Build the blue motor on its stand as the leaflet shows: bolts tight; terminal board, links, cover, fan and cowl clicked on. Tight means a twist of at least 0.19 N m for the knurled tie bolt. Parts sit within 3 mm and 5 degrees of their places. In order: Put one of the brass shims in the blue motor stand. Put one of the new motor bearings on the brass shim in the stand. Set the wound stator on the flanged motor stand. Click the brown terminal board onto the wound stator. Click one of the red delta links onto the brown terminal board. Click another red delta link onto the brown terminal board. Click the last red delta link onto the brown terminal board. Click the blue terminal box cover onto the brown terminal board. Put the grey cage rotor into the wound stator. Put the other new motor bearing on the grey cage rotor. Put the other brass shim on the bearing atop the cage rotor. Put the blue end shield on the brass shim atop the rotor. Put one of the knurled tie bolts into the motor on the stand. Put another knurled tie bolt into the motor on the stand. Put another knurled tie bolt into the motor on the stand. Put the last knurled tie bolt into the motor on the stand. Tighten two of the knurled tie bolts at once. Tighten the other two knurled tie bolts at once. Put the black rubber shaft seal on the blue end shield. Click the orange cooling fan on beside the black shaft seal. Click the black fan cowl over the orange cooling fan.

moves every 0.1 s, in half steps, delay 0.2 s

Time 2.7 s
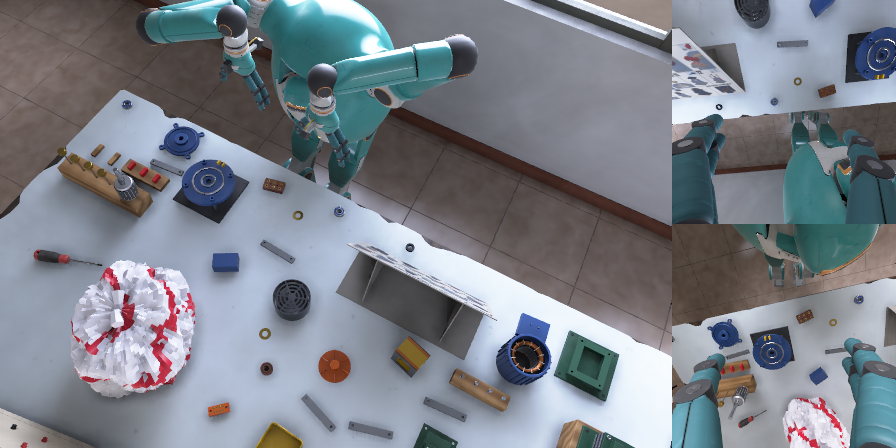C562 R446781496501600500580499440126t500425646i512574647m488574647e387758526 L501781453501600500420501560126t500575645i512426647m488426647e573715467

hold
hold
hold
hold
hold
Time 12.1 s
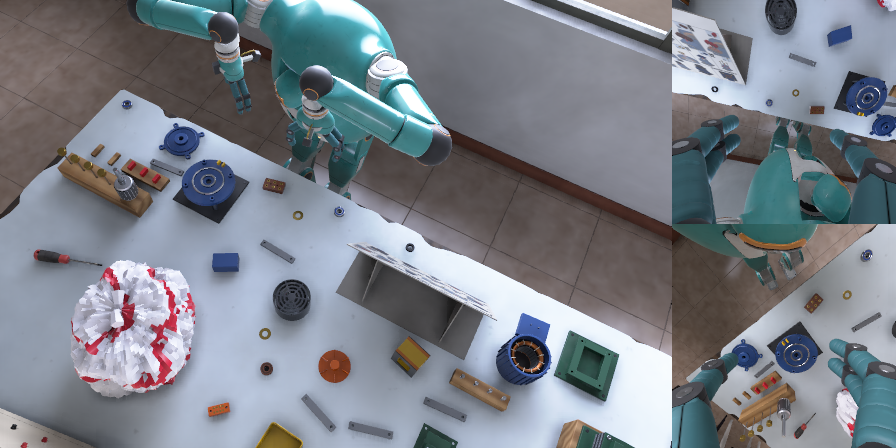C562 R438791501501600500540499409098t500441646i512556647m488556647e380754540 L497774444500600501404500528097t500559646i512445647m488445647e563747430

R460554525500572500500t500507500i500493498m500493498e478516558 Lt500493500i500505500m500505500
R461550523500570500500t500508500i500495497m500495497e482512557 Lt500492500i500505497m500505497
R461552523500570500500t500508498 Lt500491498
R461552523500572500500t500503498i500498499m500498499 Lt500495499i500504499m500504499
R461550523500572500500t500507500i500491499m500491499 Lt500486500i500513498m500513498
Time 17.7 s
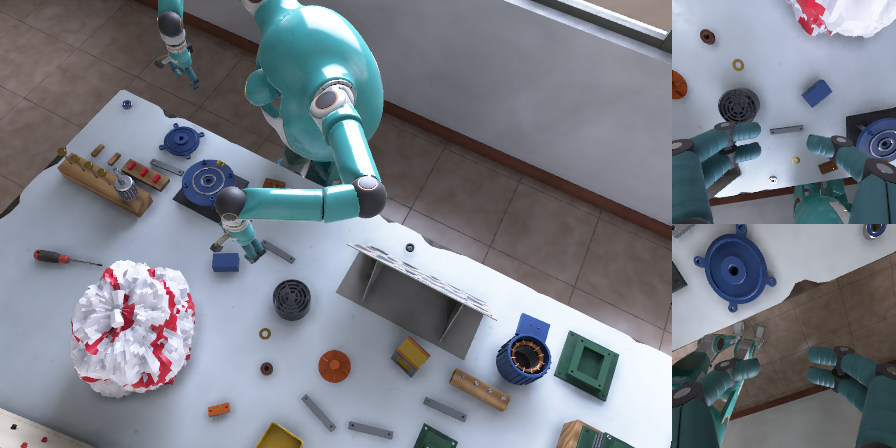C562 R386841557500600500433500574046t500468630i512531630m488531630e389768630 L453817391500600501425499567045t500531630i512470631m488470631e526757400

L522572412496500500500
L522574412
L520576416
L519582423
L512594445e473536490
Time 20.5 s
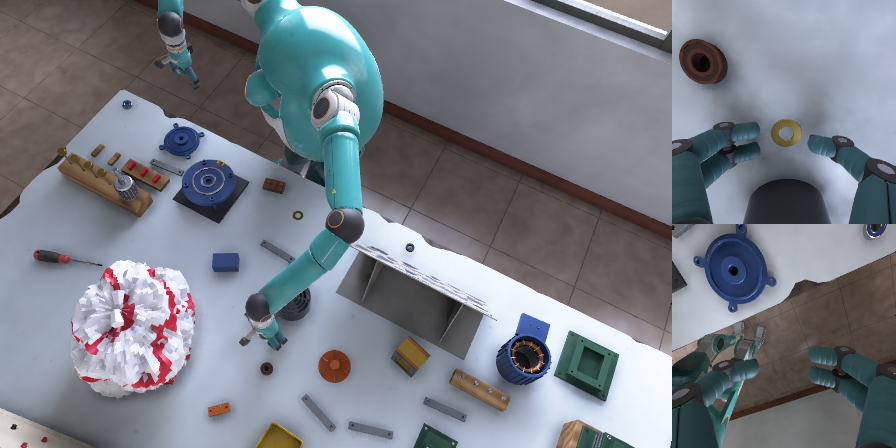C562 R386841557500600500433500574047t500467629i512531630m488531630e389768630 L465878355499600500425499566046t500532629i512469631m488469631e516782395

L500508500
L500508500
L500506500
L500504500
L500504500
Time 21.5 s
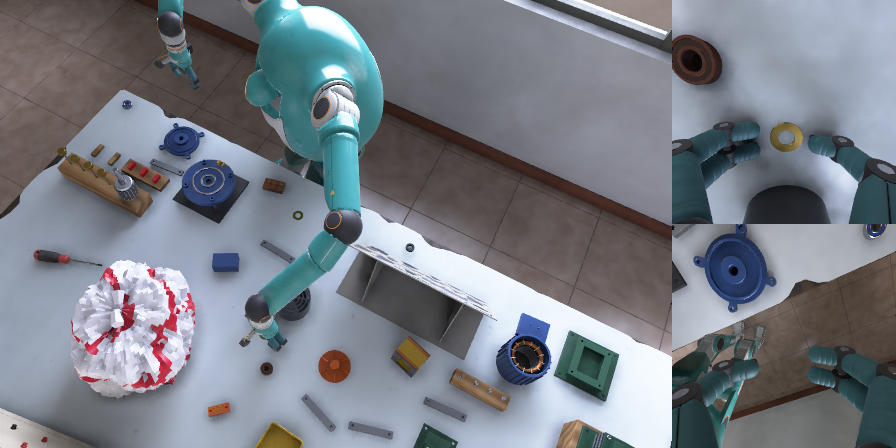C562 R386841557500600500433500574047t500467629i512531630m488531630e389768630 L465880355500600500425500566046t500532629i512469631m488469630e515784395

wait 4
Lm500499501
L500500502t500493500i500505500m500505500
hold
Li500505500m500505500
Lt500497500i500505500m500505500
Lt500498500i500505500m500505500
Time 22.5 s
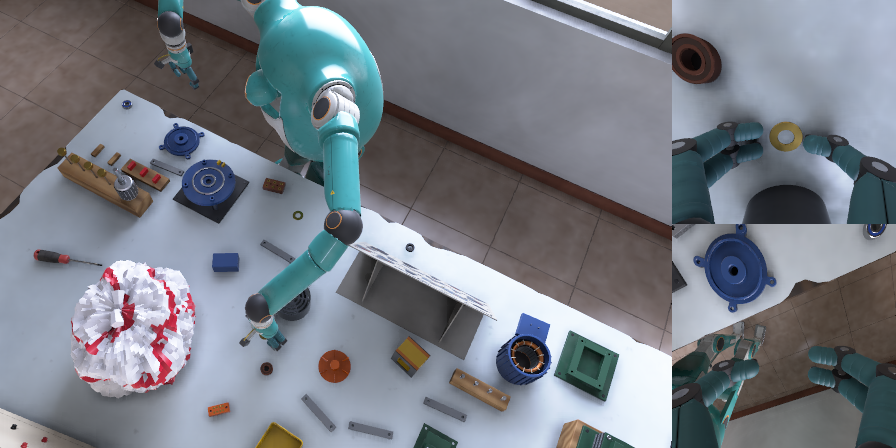C562 R386841557500600500433500574047t500467629i512531630m488531630e389768630 L465880355500600500425500566037t500526630i512473630m488473630e515784395

Li500505500m500505500
Lt500498500i500505500m500505500
Lt500497500i500505500m500505500
Lt500497500i500505500m500505500
Lt500501500i500499500m500505500
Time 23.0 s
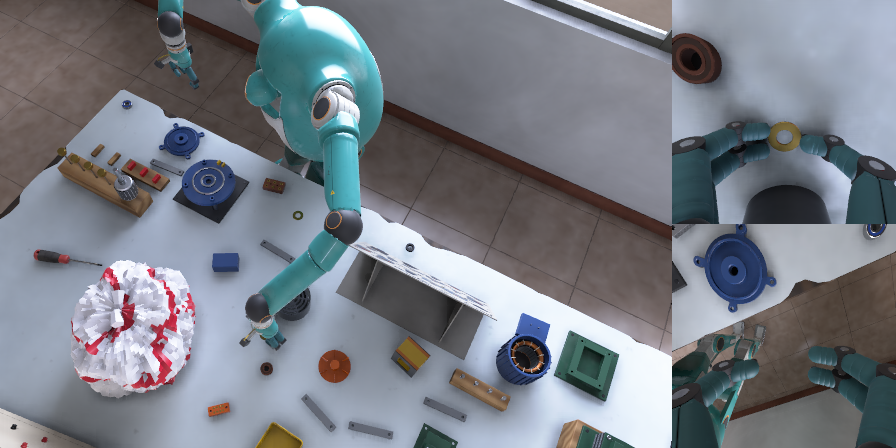C562 R386841557500600500433500574047t500467629i512531630m488531630e389768630 L465880355500600500425500566027t500524630i512480630m488479630e515784395

L500502500t500499498i500501499m500501499
Lt500497497i500502498m500502498
L500502500t500496498
L500502500t500496499i500503500
L500502500m500502500
L500504500
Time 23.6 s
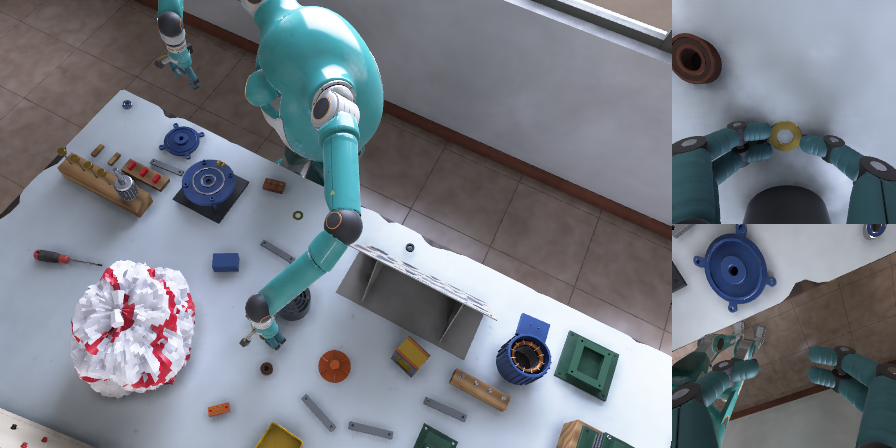C562 R386841557500600500433500575047t500467629i512531630m488531630e389768630 L465881355500600500425500566026t500524629i512480630m488481630e515784395

Li500504499
L500504500
hold
L500502500m500502499
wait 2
E503500
E521500
E551500
E582500
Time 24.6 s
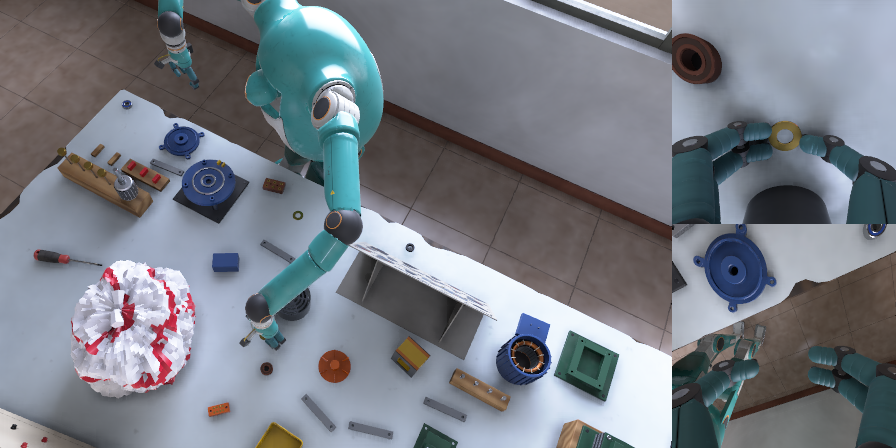C562 R386841557500600500433500574047t500467629i512531630m488531630e389768630 L465880355500600500425500566026t500524630i512480631m488481630e515784395

E600500
E600500
E578500
hold
hold
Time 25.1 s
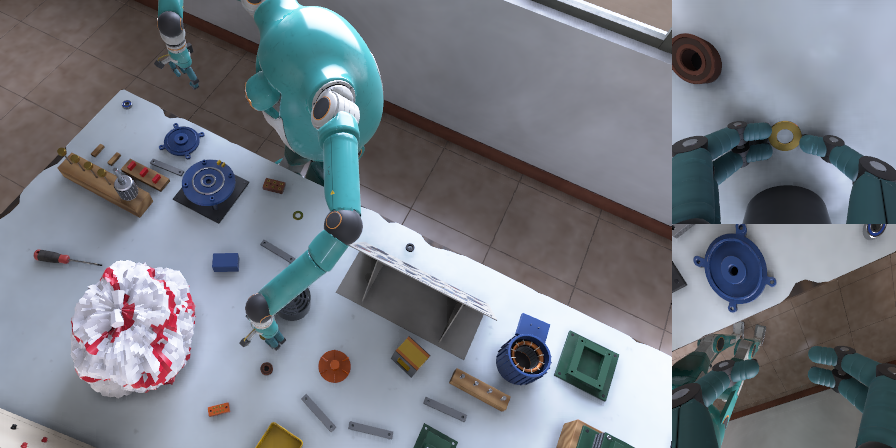C562 R386841557500600500433500574047t500467629i512531630m488531630e389768630 L465880355500600500425500566026t500524630i512480631m488481630e515784395

hold
hold
hold
hold
hold
L500496500
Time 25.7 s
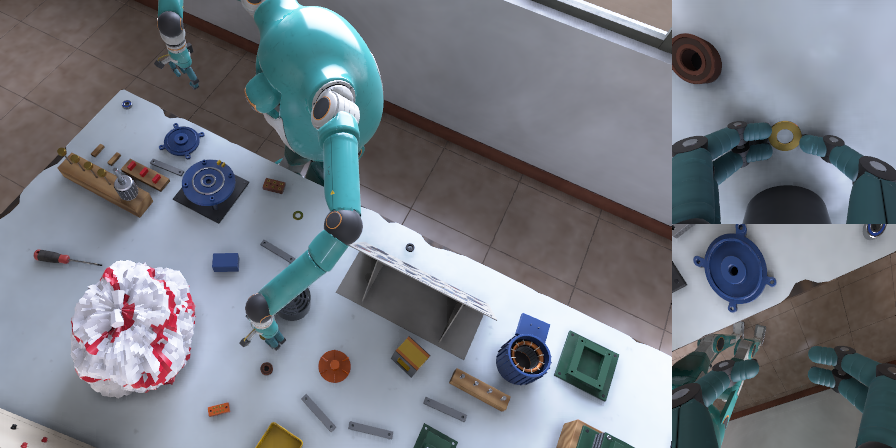C562 R386841557500600500433500575047t500467629i512531630m488531630e389768630 L465880355500600500425500566026t500524630i512480631m488481630e515784395

L500490500
L500482500
L500476500
L500460500
L500442500500498500500
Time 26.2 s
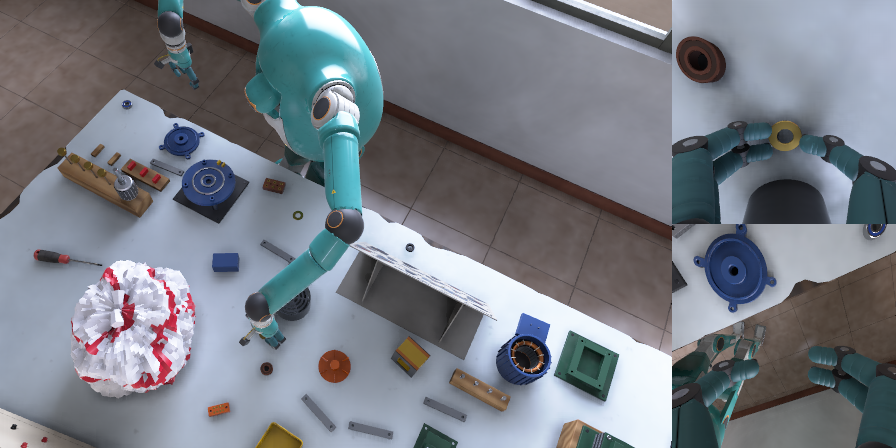C562 R386841557500600500433500574047t500467629i512531630m488531630e389768630 L465878355500600500425500566026t500524630i512480631m488482630e516782395

L500418500500496500500
L496400507500496500500
L486398531500496500500
L473412558500494500500
L462442584503494499500
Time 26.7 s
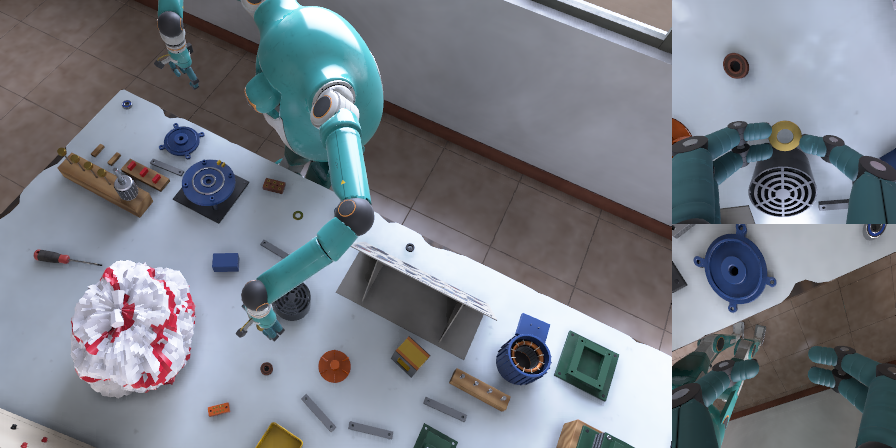C562 R386841557500600500433500574047t500467629i512531630m488531630e389768630 L464857357500600499423500564026t500524630i512480631m488482630e521773396

L453470600503494499500
L451490608
L448496608502496501500
L449500611502494501500e472506494
L449500611503494499500e459510492
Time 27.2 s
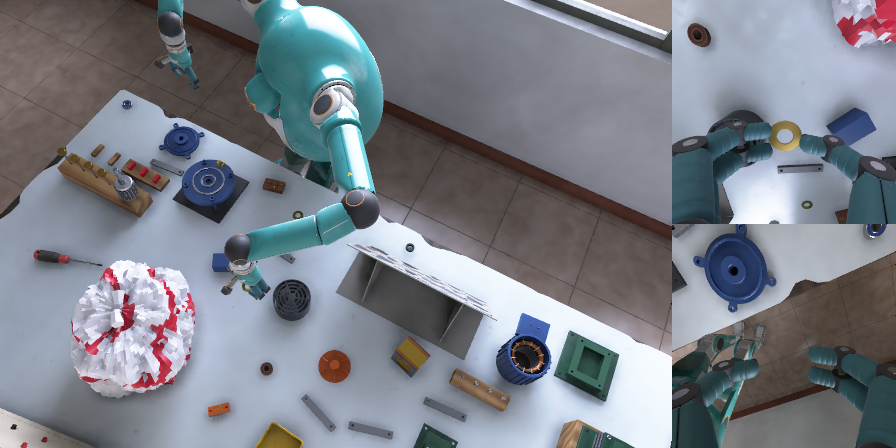C562 R386841557500600500433500575047t500467629i512531630m488531630e389768630 L453846382500600499420501560026t500524630i512480631m488482630e523766398

L449500611503496499500i500505498e450514491
L449504611503496499500
L450500609500494500500
L452502610
L449500611502496501500
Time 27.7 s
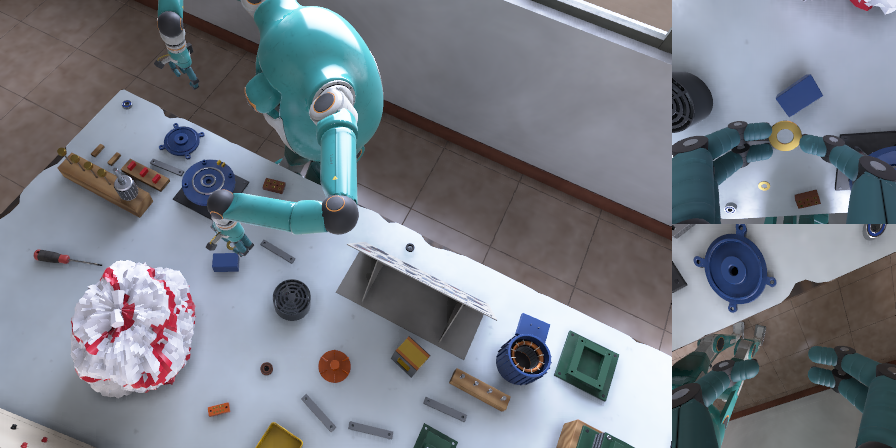C562 R386841557500600500433500574047t500467629i512531630m488531630e389768630 L439846412500600499417500557026t500524630i512480631m488482630e512769396

L449500611503494499500
L448500608503494499500e400520517
L450500609
L450498609500496500500
L450500609500494500500
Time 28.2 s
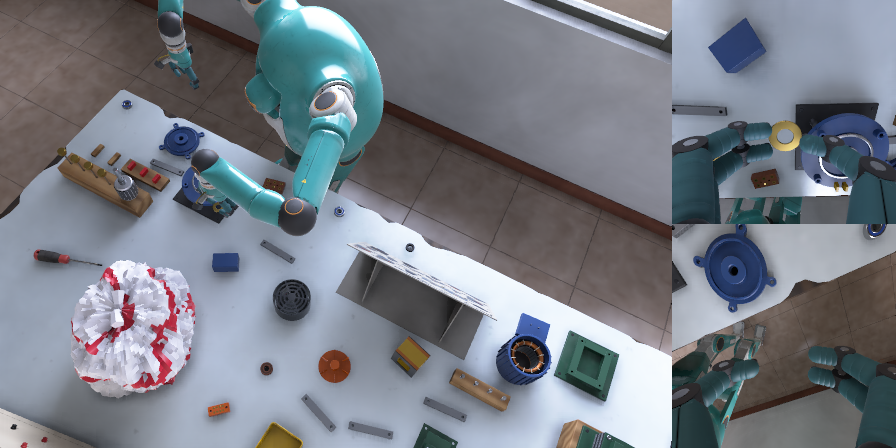C562 R386841557500600500433500574047t500467629i512531630m488531630e389768630 L425846443500600500415500553026t500524630i512480631m488482630e487777398

L451506608502494501500
L455514601502496501500
L466534572502496501500
L481550540
L494548515500498500500
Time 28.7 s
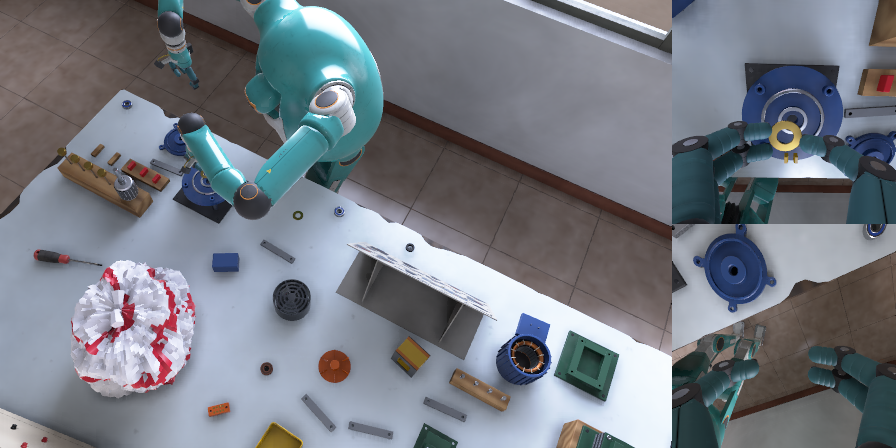C562 R386841557500600500433500575047t500467629i512531630m488531630e389768630 L412848471500600500413500549026t500524630i512480631m488482630e460783411

L500532504
L500516500
hold
L500500500
hold
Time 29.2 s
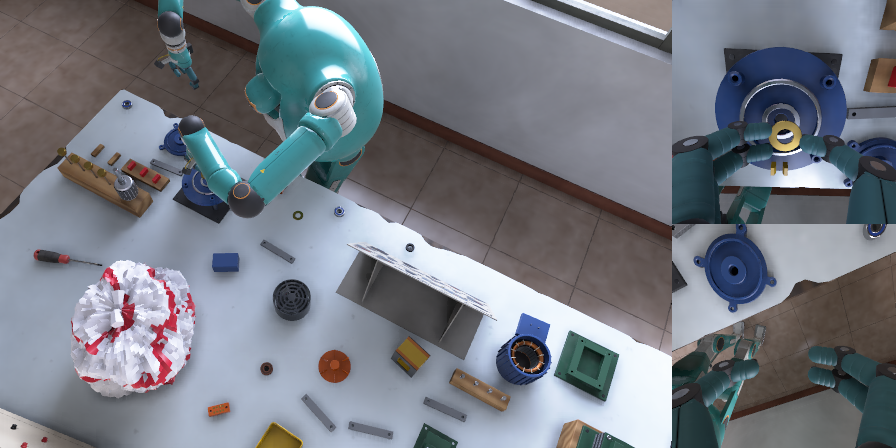C562 R386841557500600500433500574047t500467629i512531630m488531630e389768630 L411857475500600500412500548026t500524630i512480631m488482630e455790415

L501502498
L503508495
L505516491
L504522493
L502522496
L501514498
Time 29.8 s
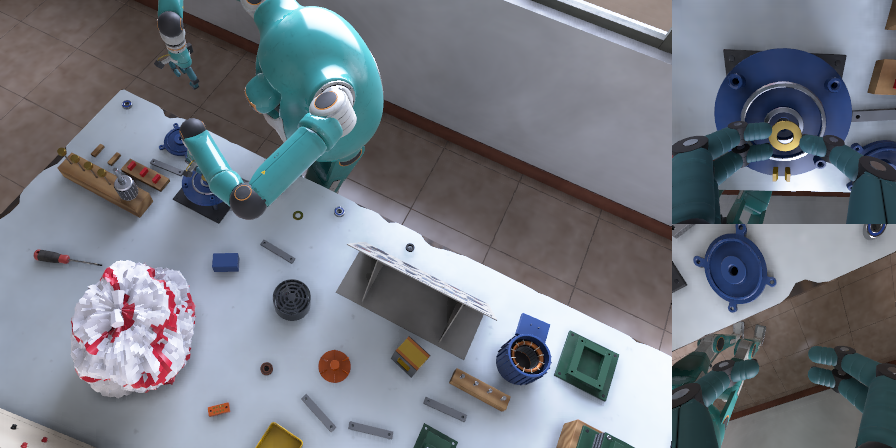C562 R386841557500600500433500574047t500467629i512531630m488531630e389768630 L411860473500600500412500548026t500524630i512480631m488482630e456791415

hold
hold
L500500500
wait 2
L500500500502498501500
L500502500
L500504500
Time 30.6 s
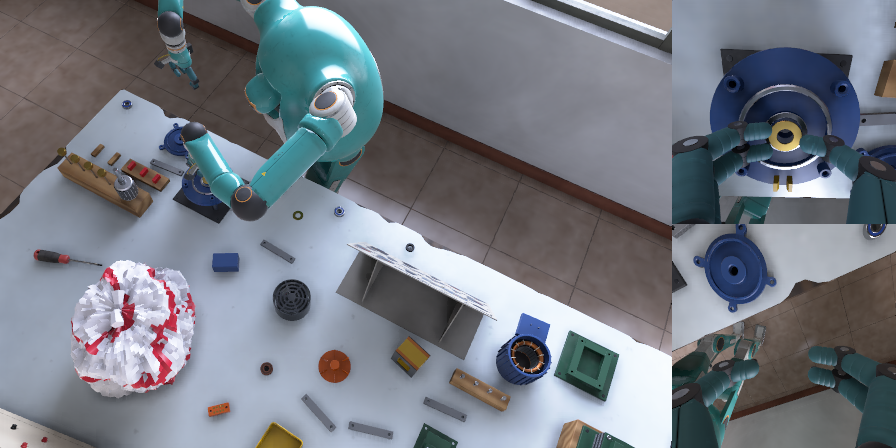C562 R386841557500600500433500574047t500467629i512531630m488531630e389768630 L412862473500600500412500548026t500524630i512480631m488482630e456792414

L500506500
L500506500
L500504500
L500504500
L500504500
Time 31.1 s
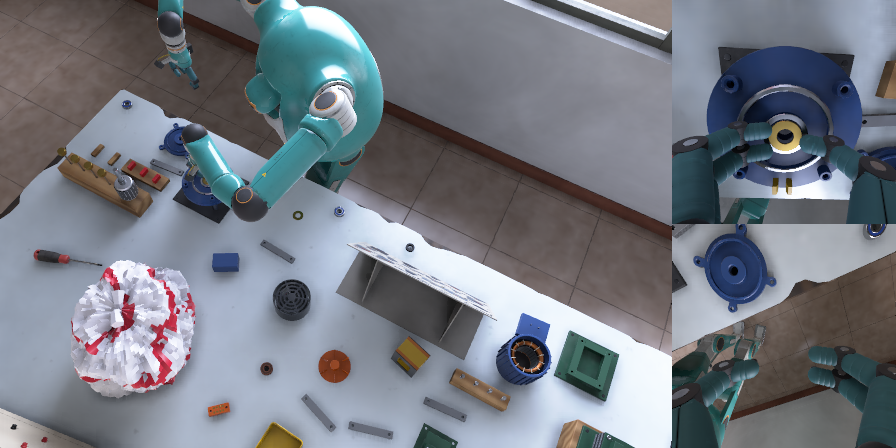C562 R386841557500600500433500574047t500467629i512531630m488531630e389768630 L412863473500600500412500547026t500524630i512480631m488482630e457793414

L500504500
L500500500i500505497m500501500
hold
hold
hold
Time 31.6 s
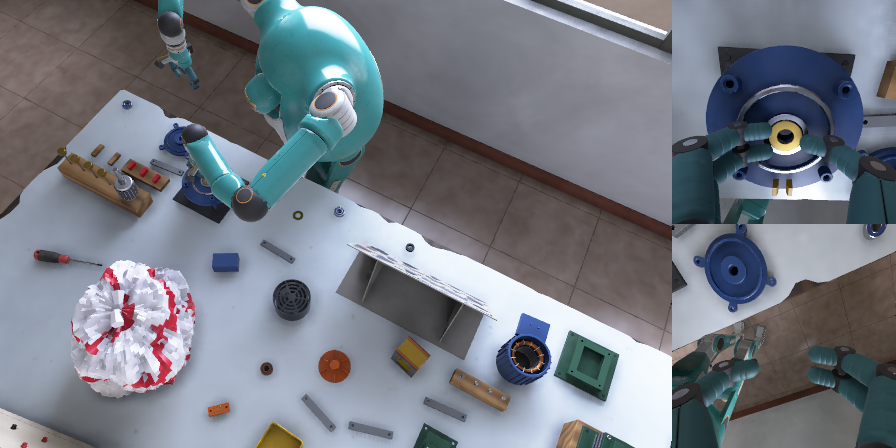C562 R386841557500600500433500574047t500467629i512531630m488531630e389768630 L412864473500600500412500547026t500524630i512481630m488482630e457793414

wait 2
Lt500498499i500502499
L500498500t500500499i500501500m500501500
Lt500502500i500498500m500498500
L500496500t500503500i500497500m500497500
Lt500504500i500495500m500494500
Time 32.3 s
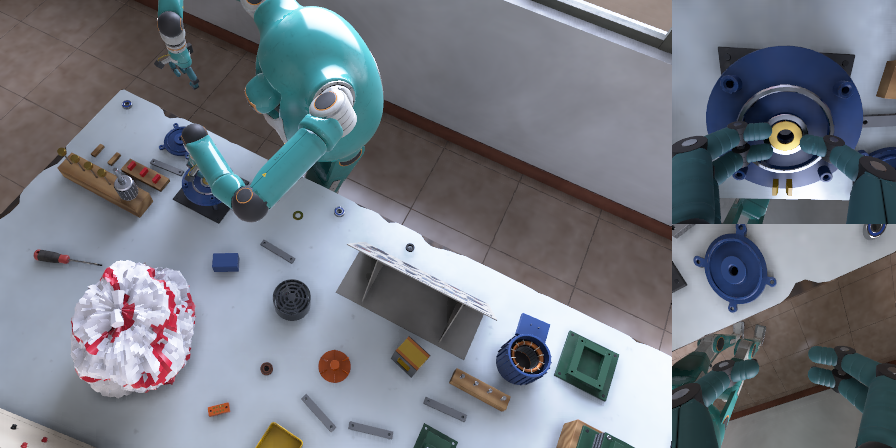C562 R386841557500600500433500574047t500467629i512531630m488531630e389768630 L412863473500600500412500547026t500524630i512481630m488482631e457793414

Li500495500m500493500
Lt500501500
hold
R498500499
R491500500 L500492500
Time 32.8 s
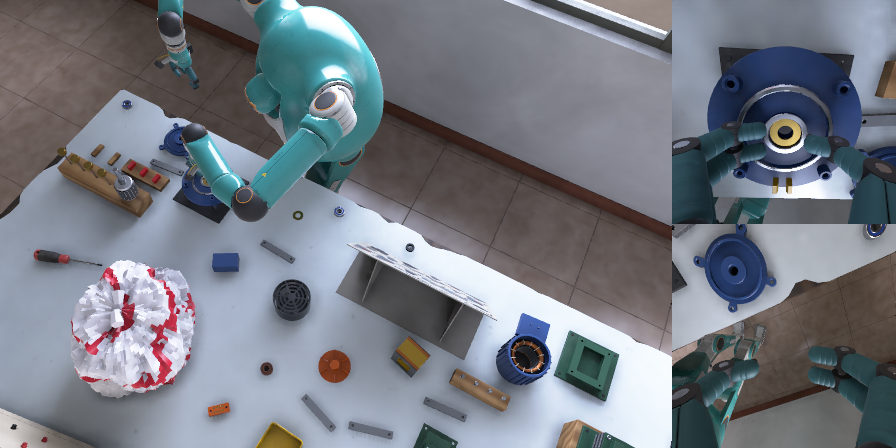C562 R386841557500600500433500574047t500467629i512531630m488531630e389768630 L412863473500600500412499547036t500528630i512475630m488475631e457793414

R478502502 L500480500
R456504501 L497458501
R436508502 L502442496t500503499i500496500m500497500
R415510502 L520436479t500508503i500488507m500489507
R399510502 L544442460t500511510i500484514m500484514
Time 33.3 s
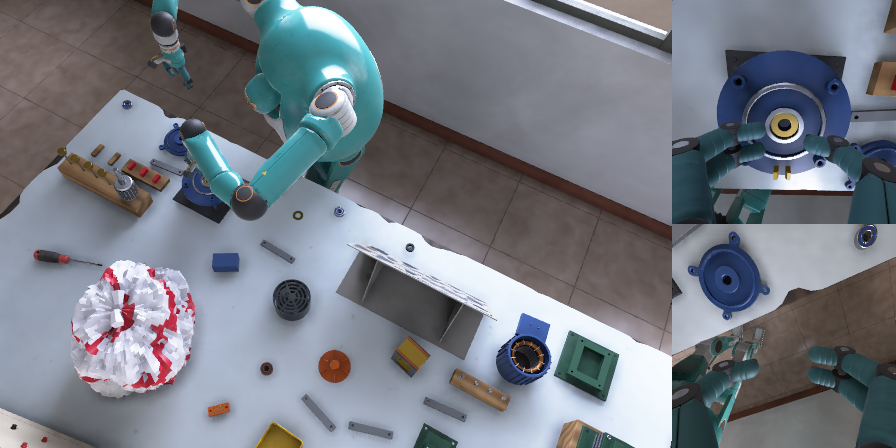C562 R379842557500600500433500575047t500467629i512531630m488531630e388769630 L411856473499600500412499547036t500528630i512474630m488474631e457791414

R390508502 L564460441t500512513
R387510503 L575478429
R387512503 L578488426499500497500
R389514504501500503500 L578492426
R393528504e472522451 L577494428e612464469
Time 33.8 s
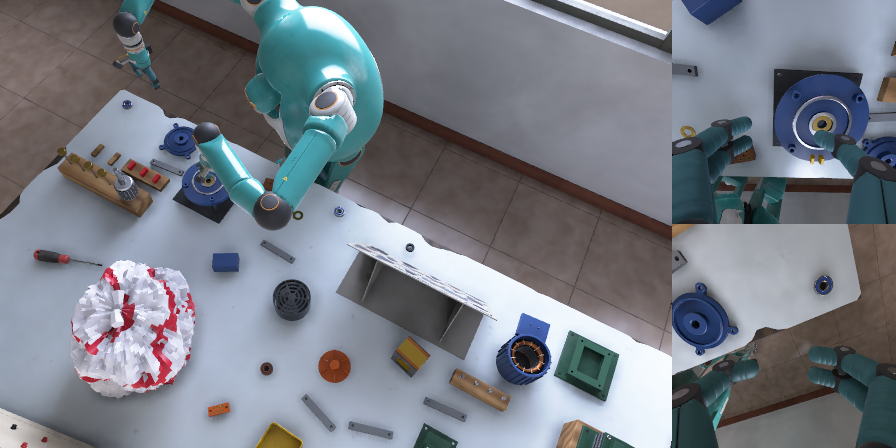C562 R350844558501600499433501575047t500467629i512531630m488531630e384773625 L426845459499600501412499547067t500542642i512458644m488457644e472781403

R405548503 L575492432t500501500
R436574502 L564494441498500499500
R470596500 L551496452
R491592500 L533496468
R500574500501500503500 L519498481
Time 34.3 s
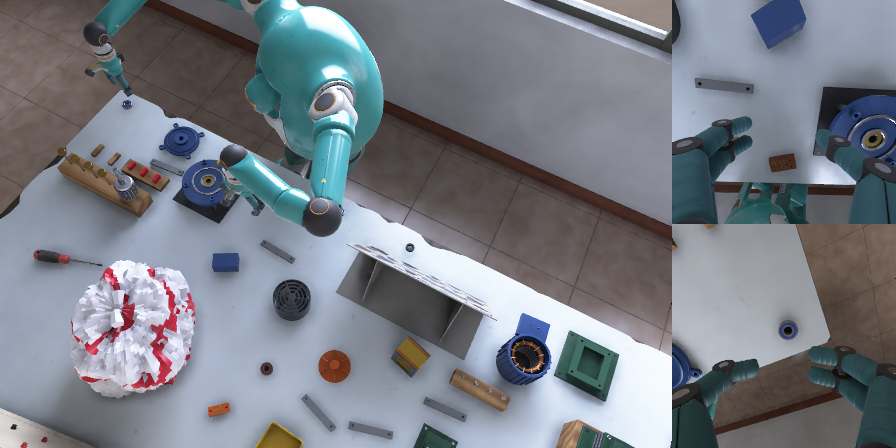C562 R327858559501600500433501575047t500467629i512531630m488531630e377782613 L446843441500600500412500547069t500543644i512458644m488457645e502773395

R500550500 L509500491
R500532500
R500514500
hold
hold
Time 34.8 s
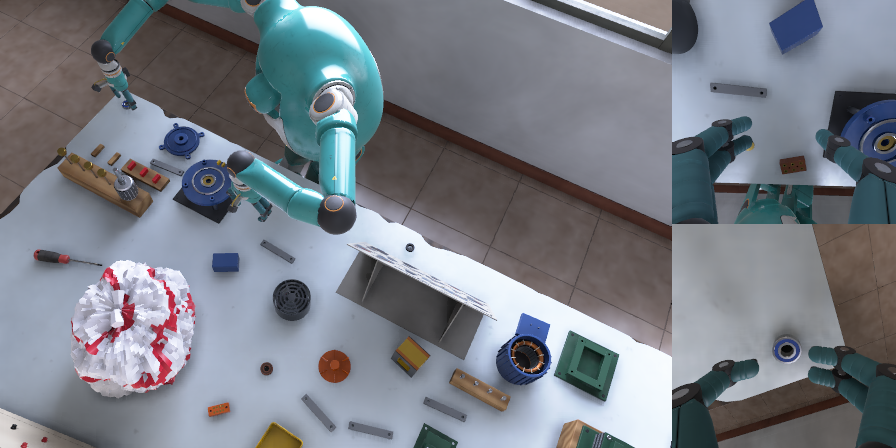C562 R327873559500600500433500575047t500467629i512531630m488531630e377791609 L450843437500600500412500547069t500544644i512458644m488457645e510769396

hold
R496508500
R490516501
R491522500
R496522500
R500514500500498500500
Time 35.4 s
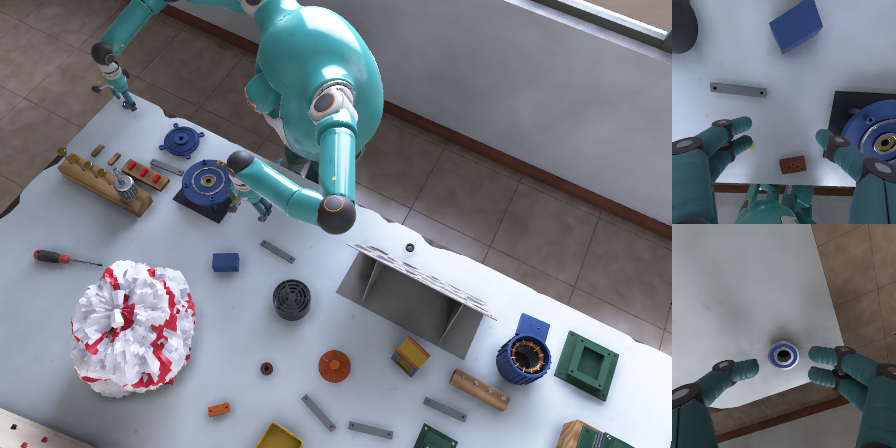C562 R325875560500600500434500575047t500467629i512531630m488531630e377792608 L450843437500600500412501547069t500544644i512458644m488457645e510770396

R500504500
R500500500500500500500
Rt500504500i500496500m500496500
Rt500511500i500488500m500488500
hold
Rt500512500i500488500m500488500
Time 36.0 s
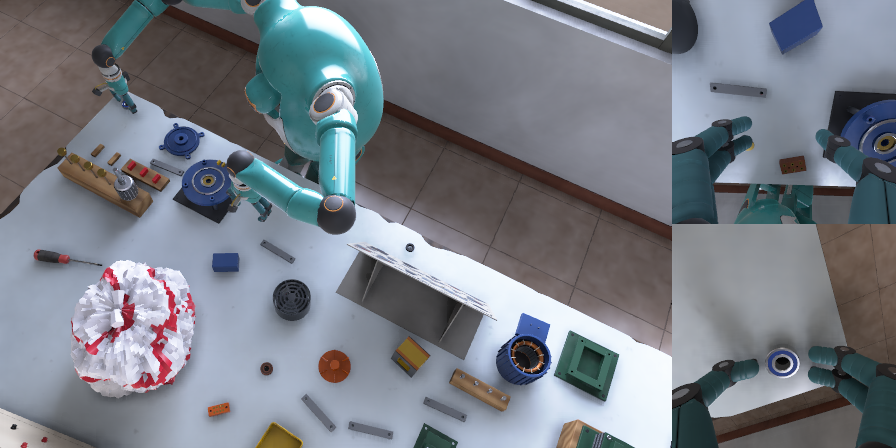C562 R325878560500600500433500574046t500467629i512531630m488531630e377794607 L450843437500600500412501547069t500544644i512458644m488457645e510770396

Rt500508500i500495500m500495500
Rt500495500i500499500m500500501
Rt500497498i500498498m500498498
Rt500499498i500496498m500496498
Rt500503498i500495498m500495498
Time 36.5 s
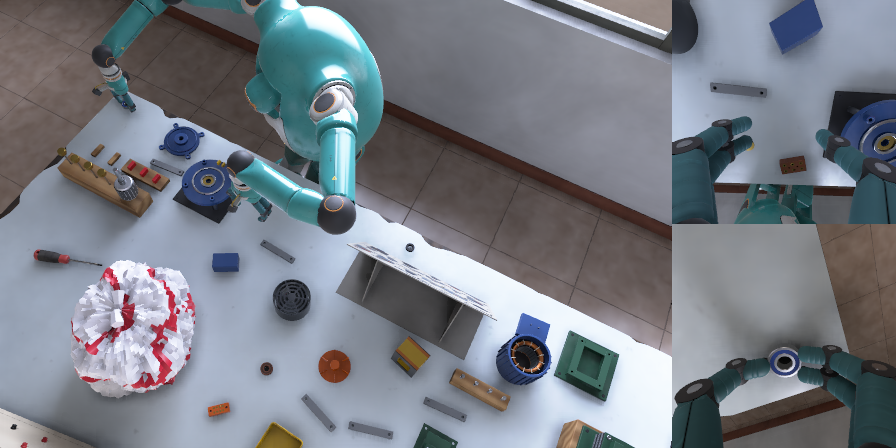C562 R325878560500600500433500574027t500477630i512521632m488521631e377794607 L450843437500600500412501547069t500544644i512458644m488457645e510770396

Ri500496499
Rt500504499i500496499m500496499
Rt500505499i500496499m500496499
Ri500495499m500495499
R500500500t500506499m500495498
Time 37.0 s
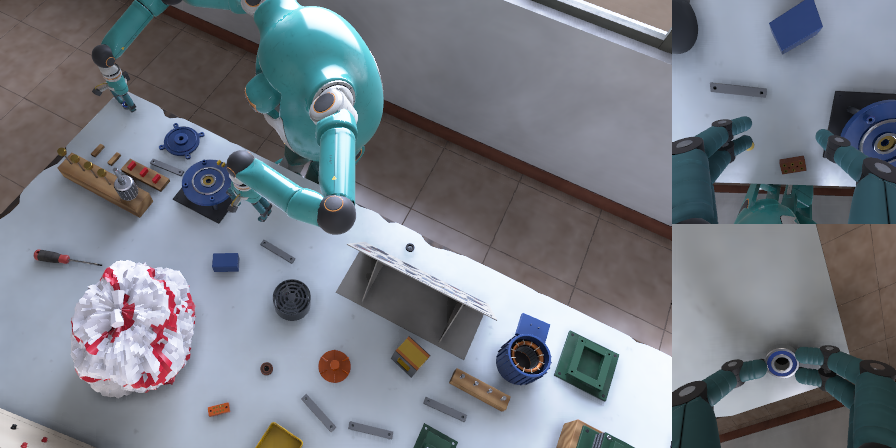C562 R325878560500600500433500574026t500475628i512519630m488518630e377794607 L450843437500600500412501547069t500544644i512458644m488457645e510770396

hold
R500500500 Lt500504502i500495502m500496502
R500490500 Lt500513502i500487502m500487502
R498478499 Lt500518502i500479502m500480502
R498456499500498500500 Lt500526500i500479501m500475500
